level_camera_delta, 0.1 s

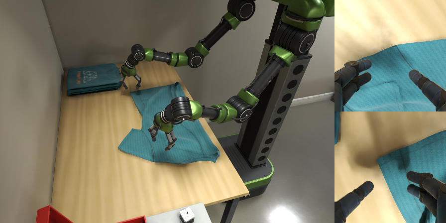R -212 826 1232, 7 100 3, 99 -7 9, 52, tips 0 -35 145, 12 34 146, -12 34 146. L -19 780 720, -9 100 -5, -82 -5 56, 59, tips 0 38 146, 12 -37 147, -12 -37 147. Base. Camera 1716, 1 64 77, 100 -1 0

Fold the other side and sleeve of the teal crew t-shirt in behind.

R501505501500501501501t500501500i500500500m500500500 L490515505502479498501t500500500i500500500m500500500 B500500500
